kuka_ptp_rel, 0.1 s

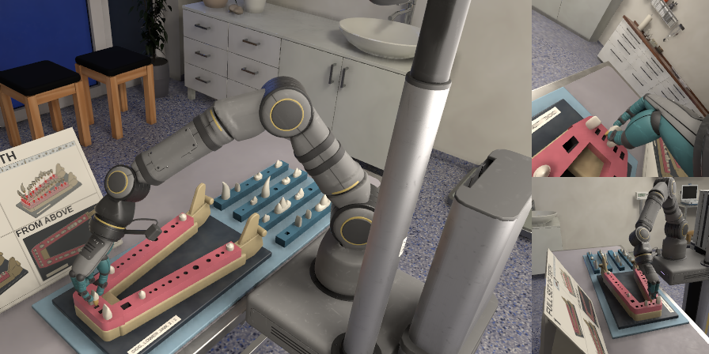R joints -31 30 13 96 38 35 -77, 366 393 925, 0 0 -100, -1 100 0, 2, tips 13 29 105, 13 50 106, 5 37 55. Torso joints 537. Base. Camera -247 708 1608, 51 -67 -54, -77 -64 7

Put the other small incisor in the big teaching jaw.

PTP_REL {A1 0.47, A2 0.37, A3 0.37, A4 0.03, A5 0.47, A6 -0.39, A7 -0.83}
GRIP(0.0)
